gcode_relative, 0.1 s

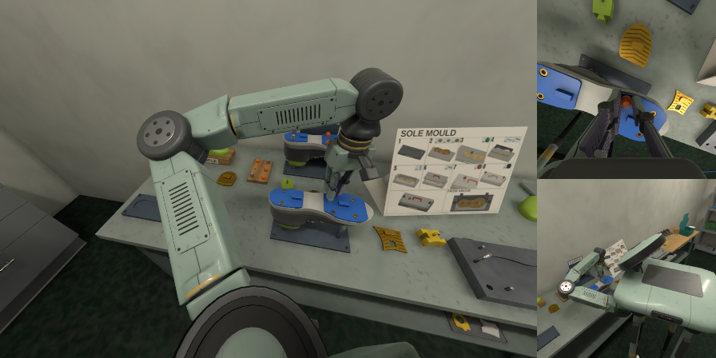R 510 -254 990, 0 0 -100, 2 -100 0, 17. Base. Head -12 45. Camera 236 -17 1349, 69 -15 -71, -21 -98 0

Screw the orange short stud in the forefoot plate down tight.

G91 G1 X-0.4 Y-0.3 Z-0.1 A0.1 B-0.1 C-11.9 S0.2
